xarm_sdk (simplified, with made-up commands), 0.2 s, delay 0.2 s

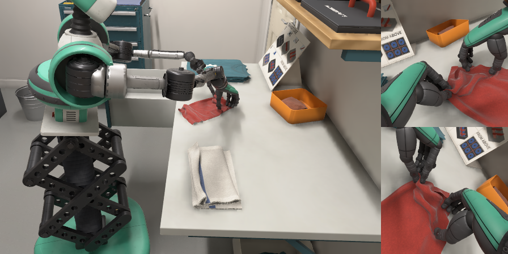R 633 99 819, -2 3 -100, 87 48 0, 46, tips 15 16 124, 21 78 126, 4 77 125, -12 78 121, -27 80 109. L 632 211 828, 4 -41 -91, -95 28 -17, 0, tips 16 -39 125, 22 -51 126, 4 -49 125, -12 -47 121, -28 -49 109. Base. Camera 105 -1181 1520, 24 83 -51, 96 -26 2
right.set_servo_cartesian([632.5, 99.3, 819.3, -180.0, -1.9, 119.0])
right.set_gripper_position(408)
right.move_thumb(15.0, 16.2, 124.2)
right.move_index(21.1, 77.5, 125.7)
right.move_middle(4.0, 77.0, 125.2)
right.move_ring(-12.4, 77.9, 121.5)
right.move_little(-27.3, 79.7, 109.3)
left.set_servo_cartesian([632.4, 210.8, 828.3, -169.3, -22.2, -110.4])
left.set_gripper_position(0)
left.move_thumb(16.0, -38.5, 125.0)
left.move_index(22.1, -50.7, 125.8)
left.move_middle(4.4, -48.9, 125.1)
left.move_ring(-12.3, -46.6, 121.2)
left.move_little(-27.8, -49.4, 108.7)
base.move(0.0, 0.0, 0.0)

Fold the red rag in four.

right.set_servo_cartesian([632.7, 107.3, 847.2, -180.0, -1.9, 119.0])
right.set_gripper_position(410)
right.move_thumb(14.8, 15.5, 124.3)
right.move_index(21.2, 77.7, 125.8)
right.move_middle(3.9, 77.2, 125.3)
right.move_ring(-12.4, 77.9, 121.4)
right.move_little(-27.3, 79.9, 109.3)
left.set_servo_cartesian([632.3, 210.8, 828.5, -169.3, -22.2, -110.4])
left.move_thumb(21.5, -83.3, 97.7)
left.move_index(18.0, -24.5, 111.7)
left.move_middle(5.1, -36.8, 118.6)
left.move_ring(-12.3, -46.7, 121.3)
left.move_little(-27.6, -50.1, 108.7)
